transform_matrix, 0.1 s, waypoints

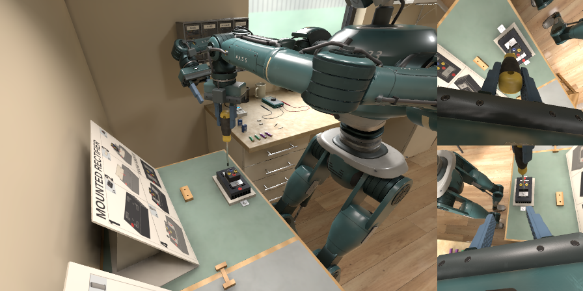R 406 -285 265, -19 70 -68, 97 26 -1, 54. L 412 -117 239, -1 0 -100, -63 77 1, 32. Base. Camera 647 416 528, -31 -79 -54, -92 39 -5
right matrix: -0.166 0.967 -0.194 0.406 0.663 0.255 0.704 -0.285 0.730 -0.012 -0.684 0.265; gripper: 0.054
left matrix: -0.774 -0.633 -0.008 0.412 -0.633 0.774 0.004 -0.117 0.004 0.008 -1.000 0.239; gripper: 0.032
base: 0.000 0.000 0.000

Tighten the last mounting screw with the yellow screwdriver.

right matrix: -0.179 0.964 -0.196 0.407 0.665 0.266 0.698 -0.285 0.725 -0.005 -0.688 0.265
left matrix: -0.776 -0.631 -0.008 0.412 -0.631 0.776 0.004 -0.117 0.003 0.008 -1.000 0.237; gripper: 0.001
base: 0.000 0.001 0.000
